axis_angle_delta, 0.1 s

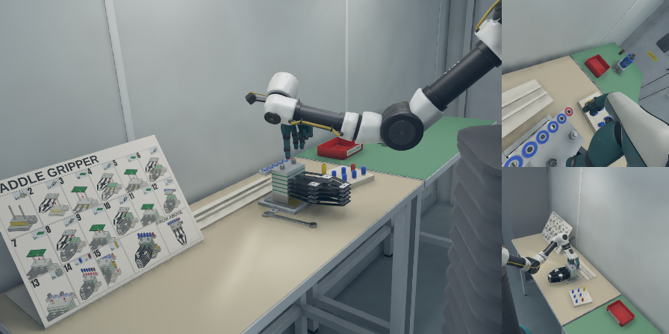R 519 -388 1008, 0 0 -100, -23 -97 0, 80, tips 16 0 125, 23 94 127, 6 97 125, -10 40 66, -21 39 60. Base. Camera 383 853 1394, 20 -92 -33, -98 -19 -7

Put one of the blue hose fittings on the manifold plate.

position: -0.9 -0.8 -0.1; rotation: 0.08 0.08 0.99 0.8; gripper: 6.4; thumb: -0.1 1.2 0.0; index: 0.1 -0.7 -0.1; middle: 0.0 -1.2 0.0; ring: 0.0 0.0 0.0; little: 0.0 0.0 0.0
base: 0.0 0.0 0.0
